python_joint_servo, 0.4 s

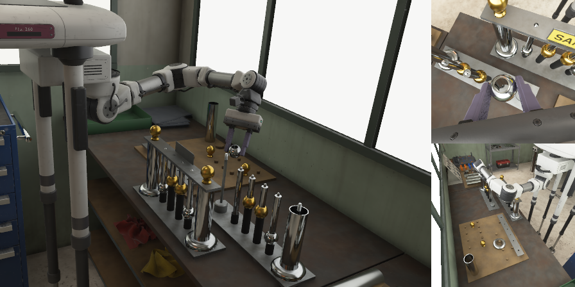R joints -20 97 80 105 53 84 62, 549 -321 1077, -44 -26 -86, -52 86 1, 41. Torso joints 683. Base. Camera -270 -1229 1563, 59 72 -36, 79 -60 9
arm.servo_j([-0.348, 1.695, 1.392, 1.828, 0.932, 1.468, 1.084])
arm.gripper.move(0.041)
torso.move(0.683)
base.move(0.000, 0.000, 0.000)

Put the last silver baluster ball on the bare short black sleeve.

arm.servo_j([-0.204, 1.686, 1.426, 1.776, 0.969, 1.459, 1.117])
arm.gripper.move(0.031)
